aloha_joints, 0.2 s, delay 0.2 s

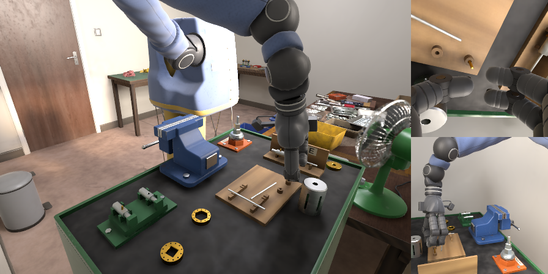R joints -38 126 24 99 -47 36 25, 765 -483 57, 10 33 -94, -33 90 28, 13, tips 0 -19 158, 15 17 160, -15 17 160. Torso joints 635. Base. Camera 919 -1002 369, -60 68 -42, 75 67 1
[-0.655, 2.208, 0.413, 1.732, -0.815, 0.629, 0.442, 0.08, 0.000, -0.019, 0.158, 0.015, 0.017, 0.160, -0.015, 0.017, 0.160, 0.635, 0.000, 0.000, 0.000]

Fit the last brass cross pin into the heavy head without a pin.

[-0.687, 2.199, 0.409, 1.736, -0.788, 0.602, 0.442, 0.08, 0.000, -0.019, 0.158, 0.015, 0.016, 0.160, -0.015, 0.017, 0.160, 0.635, 0.000, 0.000, 0.000]
